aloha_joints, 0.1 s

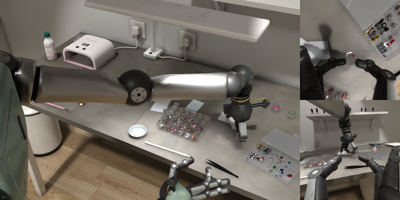R joints 26 20 -83 93 46 -2 119, 554 112 91, 81 56 18, 58 -82 -1, 40, tips 0 -30 145, 23 99 133, 0 28 146, -23 99 133. L joints 68 -2 10 18 36 -79 37, 766 267 23, 8 -7 -99, -25 -97 4, 19, tips 0 21 129, 23 -100 132, 0 -16 131, -23 -100 132. Torso joints 654. Camera 283 -529 860, 17 78 -60, 97 -24 -4
[1.194, -0.027, 0.182, 0.311, 0.626, -1.382, 0.652, 0.15, 0.000, 0.021, 0.129, 0.023, -0.100, 0.132, 0.000, -0.016, 0.131, -0.023, -0.100, 0.132, 0.453, 0.341, -1.446, 1.623, 0.808, -0.027, 2.079, 0.32, 0.000, -0.030, 0.145, 0.023, 0.099, 0.133, 0.000, 0.028, 0.146, -0.023, 0.099, 0.133, 0.654]

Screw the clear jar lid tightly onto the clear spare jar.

[1.201, -0.025, 0.182, 0.298, 0.608, -1.376, 0.671, 0.13, 0.000, 0.020, 0.128, 0.023, -0.102, 0.130, 0.000, -0.015, 0.130, -0.023, -0.101, 0.130, 0.453, 0.341, -1.446, 1.623, 0.808, -0.027, 2.079, 0.32, 0.000, -0.030, 0.144, 0.023, 0.102, 0.129, 0.000, 0.028, 0.146, -0.023, 0.102, 0.129, 0.654]
